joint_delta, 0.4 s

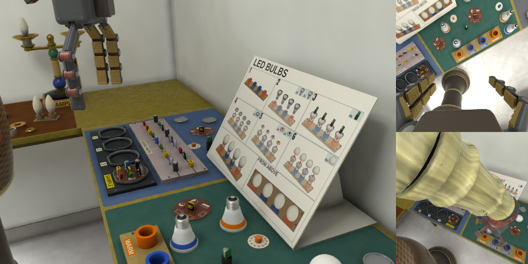R joints 16 14 27 103 0 36 -16, 524 -138 1109, 0 0 -100, 0 -100 0, 132. Torso joints 411. Base. Camera 771 -715 1286, -12 91 -39, 99 11 -6

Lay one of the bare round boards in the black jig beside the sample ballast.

R502490502511501496497500 B537491499
